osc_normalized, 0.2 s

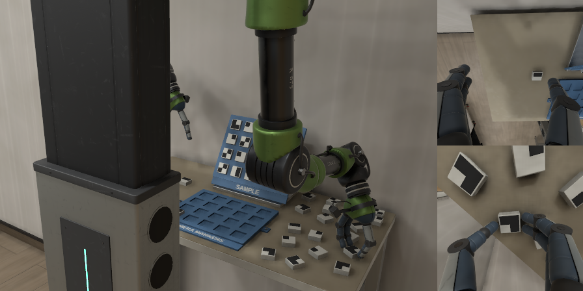R 416 -338 22, 0 0 -100, 57 82 0, 39, tips 0 -29 145, 12 27 147, -12 27 147. L 613 400 158, -1 0 -100, -13 -99 0, 126, tips 0 75 145, 12 -74 147, -12 -74 147. Base. Camera -629 -540 632, 81 49 -32, 52 -85 3

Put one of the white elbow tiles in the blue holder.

[0.000, 0.001, -0.003, 0.000, 0.000, 0.000, 0.71, 0.000, 0.005, -0.002, 0.000, -0.011, -0.003, 0.000, -0.012, -0.003, 0.000, 0.000, 0.000, 0.000, 0.000, 0.000, -1.00, 0.000, 0.000, 0.000, 0.000, 0.000, 0.000, 0.000, 0.000, 0.000, 0.000, 0.000, 0.000]
